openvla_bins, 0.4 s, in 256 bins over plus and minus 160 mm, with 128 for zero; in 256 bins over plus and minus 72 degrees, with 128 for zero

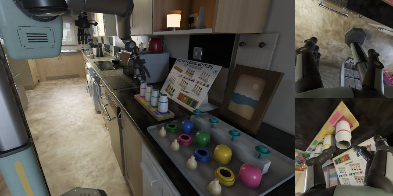R -29 -125 1052, 34 90 26, 27 -36 89, 45, tips 0 -32 144, 23 80 144, 0 30 146, -23 80 144. L -411 -376 1038, 0 93 37, 63 29 -72, 126, tips 0 76 145, 23 -74 147, 0 -74 147, -23 -74 147. Base. Camera 1331, 0 -93 -37

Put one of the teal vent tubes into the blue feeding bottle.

128 119 124 128 128 128 105 128 129 128 128 138 121 128 128 128 128 138 121 128 128 128 128 128 128 255 128 128 128 128 128 128 128 128 128 128 128 128 128 128 128
